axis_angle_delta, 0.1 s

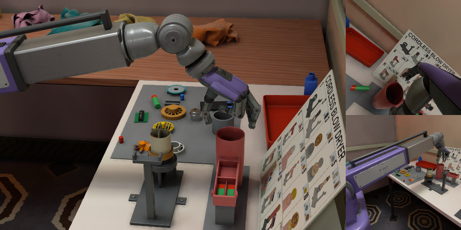R 815 189 171, 0 0 -100, 99 16 0, 78, tips 15 1 122, 23 93 122, 6 94 123, -8 31 78, -18 32 70. Base. Camera 1076 -865 795, -31 82 -49, 94 33 -4

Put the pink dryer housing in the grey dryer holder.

position: -0.1 0.0 -0.3; gripper: 7.8; thumb: 0.0 0.0 0.0; index: 0.0 0.0 0.0; middle: 0.0 0.0 0.0; ring: 0.0 0.0 -0.1; little: 0.0 0.0 0.0
base: 0.0 0.0 0.0
